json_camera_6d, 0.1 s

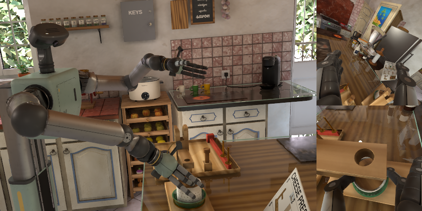R 108 266 1159, 75 55 36, 28 23 -93, 47, tips 0 -33 145, 23 102 130, 0 31 146, -23 102 129. L 168 -170 1445, 76 18 -62, -59 -21 -78, 126, tips 0 76 145, 23 -74 147, 0 -74 147, -23 -74 147. Base. Camera 675, -7 -96 -26
{"right": {"position": [0.108, 0.266, 1.159], "rotation": [0.594, -0.804, -0.016, 0.284, 0.229, -0.931], "gripper": 0.047, "thumb": [0.000, -0.033, 0.145], "index": [0.023, 0.102, 0.130], "middle": [0.000, 0.031, 0.146], "ring": [-0.023, 0.102, 0.129]}, "left": {"position": [0.168, -0.170, 1.445], "rotation": [0.269, -0.962, 0.051, -0.587, -0.206, -0.783], "gripper": 0.126, "thumb": [0.000, 0.076, 0.145], "index": [0.023, -0.074, 0.147], "middle": [0.000, -0.074, 0.147], "ring": [-0.023, -0.074, 0.147]}, "base": [0.000, 0.000, 0.000]}

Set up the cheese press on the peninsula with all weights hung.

{"right": {"position": [0.102, 0.264, 1.157], "rotation": [0.594, -0.804, -0.016, 0.284, 0.229, -0.931], "gripper": 0.047, "thumb": [0.000, -0.034, 0.144], "index": [0.023, 0.103, 0.128], "middle": [0.000, 0.031, 0.147], "ring": [-0.023, 0.102, 0.129]}, "left": {"position": [0.168, -0.170, 1.445], "rotation": [0.269, -0.962, 0.051, -0.587, -0.206, -0.783], "gripper": 0.126, "thumb": [0.000, 0.076, 0.145], "index": [0.023, -0.074, 0.147], "middle": [0.000, -0.074, 0.147], "ring": [-0.023, -0.074, 0.147]}, "base": [0.000, 0.000, 0.000]}
